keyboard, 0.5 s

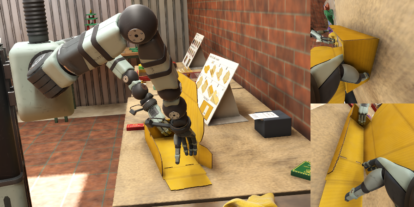R 54 471 1133, -4 99 -10, 40 11 91, 81, tips 12 -10 103, 17 88 105, 3 90 105, -11 90 102. L 12 512 1513, 55 80 24, -15 -18 97, 8, tips 12 -33 104, 18 -54 104, 4 -53 104, -10 -52 102. Base. Camera 537, -2 25 97, 100 7 0

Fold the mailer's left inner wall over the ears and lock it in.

R> d82 f10 s57 k8 q4 j3 L> r45 s1 j1 z33 thumb 0 21 0 index -1 -17 1 middle 0 -14 1 ring 0 -12 0
